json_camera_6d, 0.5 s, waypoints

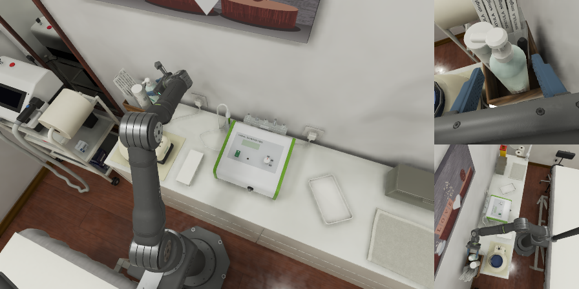R -302 -273 1178, -70 -4 71, 43 -82 38, 70. Camera 1114, -9 -45 -89
{"arm": {"position": [-0.302, -0.273, 1.178], "rotation": [-0.566, -0.572, -0.593, 0.430, -0.819, 0.379], "gripper": 0.070}}

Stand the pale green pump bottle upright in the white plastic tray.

{"arm": {"position": [-0.320, -0.265, 1.216], "rotation": [-0.566, -0.572, -0.594, 0.431, -0.819, 0.378], "gripper": 0.070}}
